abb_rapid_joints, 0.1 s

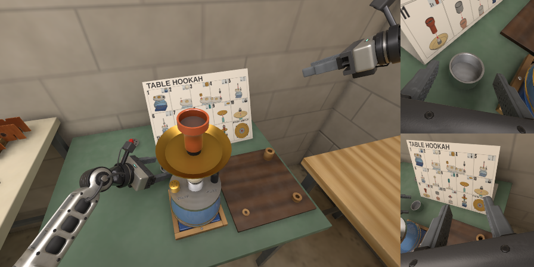R joints 83 68 -71 89 -67 53 -31, 571 -289 369, 58 58 -57, 71 -70 0, 46. L joints 5 22 -14 95 -123 47 -43, 497 139 51, 59 -59 -55, -71 -71 0, 79. Torso joints 412. Base. Head 0 43. Camera 123 0 561, 73 0 -68, 0 -100 0
T_ROB_R: MoveAbsJ [83.1,67.7,-71.1,89.1,-67.4,52.7,-30.7], vmax, fine, tool0;
T_ROB_R: g_MoveTo 46.1;
T_ROB_L: MoveAbsJ [4.8,21.5,-13.6,95.4,-123.2,47.5,-43.1], vmax, fine, tool0;
T_ROB_L: g_MoveTo 79.0;
Set_torso [412.3];
Set_base [0.0,0.0,0.0];
Set_head [-0.1,43.1];

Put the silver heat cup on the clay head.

T_ROB_L: MoveAbsJ [5.2,21.1,-13.9,94.3,-123.1,47.0,-43.6], vmax, fine, tool0;
Set_base [-0.2,0.0,0.0];
Set_head [-0.2,43.0];
